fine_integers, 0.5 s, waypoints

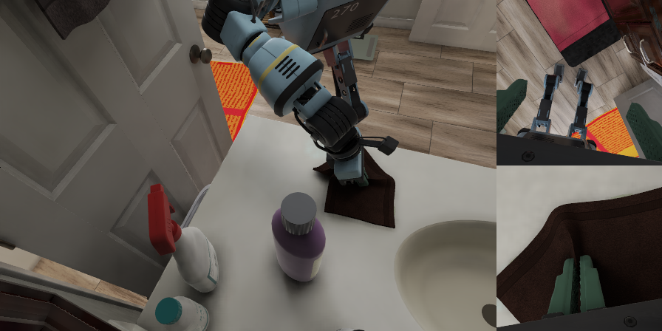R 627 -320 19, 24 35 -90, 83 -56 1, 5. L 400 -1 265, 0 0 -100, 0 -100 0, 110. Camera 870 -619 620, -55 10 -83, 37 92 -13
62708,-31981,1910,-25399,-13608,-5807,495,40028,-60,26527,-31412,0,-7,11000

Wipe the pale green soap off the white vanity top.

62680,-31993,1568,-25499,-13601,-5722,599,40086,-66,26501,-31409,3,7,11000
